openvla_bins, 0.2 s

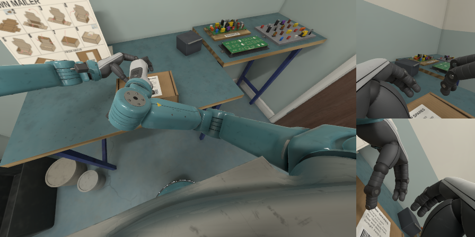R -101 -142 427, 17 -13 98, -19 -98 -9, 64, tips 17 0 124, 21 79 125, 4 79 125. L -147 -175 462, 83 31 46, -20 94 -28, 68, tips 4 2 122, 21 -80 125, 4 -82 125. Base. Camera 1219, 0 -50 -86

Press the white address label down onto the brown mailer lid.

144 99 117 128 128 128 140 127 133 128 128 128 128 128 128 128 109 119 105 128 128 128 148 135 115 130 128 128 128 128 128 128 128 128 128
